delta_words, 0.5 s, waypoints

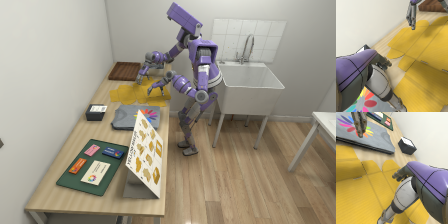R -191 884 1641, 0 100 0, -61 0 -79, 96, tips 15 -12 123, 21 106 124, 4 106 125, -13 107 122. L -73 884 1427, -7 100 1, 99 7 -10, 96, tips 15 12 123, 21 -106 124, 4 -106 125, -13 -107 122. Base. Camera 1796, 2 60 80, 100 -3 0

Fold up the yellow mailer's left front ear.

R down 1 away 1 tipaway 0t500500500i500500500r500500500 L left 1 away 1 tipaway 0 B474421530
